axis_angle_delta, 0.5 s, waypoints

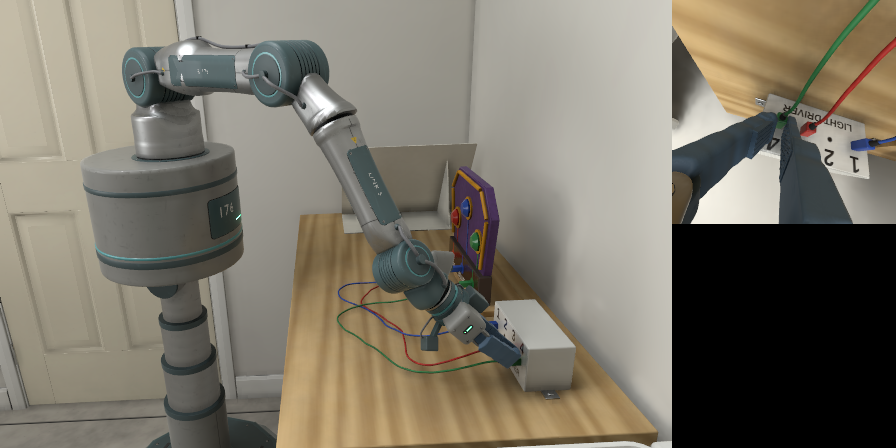R 790 -209 58, 69 25 -68, -35 94 -1, 10. Base. Camera 746 -1020 562, -28 90 -32, 96 29 -3

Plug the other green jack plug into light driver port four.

position: -0.2 0.1 0.0; rotation: -0.39 -0.55 -0.74 0.3; gripper: 2.5
base: 0.0 0.0 0.0
